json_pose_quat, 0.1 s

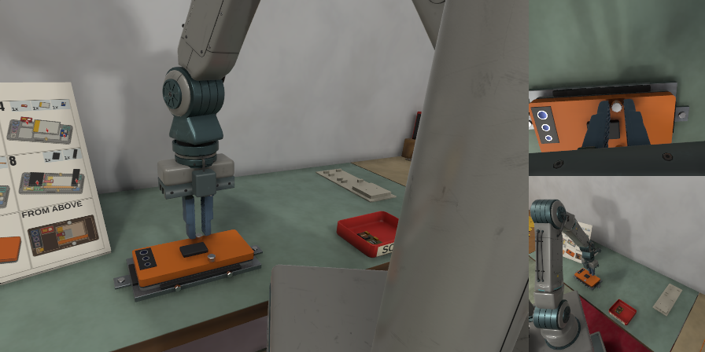R 291 342 47, 1 -1 -100, 51 -86 1, 16. Base. Camera -197 232 325, 94 1 -34, 3 -100 5
{"arm": {"position": [0.291, 0.342, 0.047], "rotation": [0.006, 0.964, 0.267, 0.002], "gripper": 0.016}, "base": [0.000, 0.000, 0.000]}

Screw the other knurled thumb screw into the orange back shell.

{"arm": {"position": [0.291, 0.343, 0.047], "rotation": [0.002, 0.857, 0.515, -0.002]}}
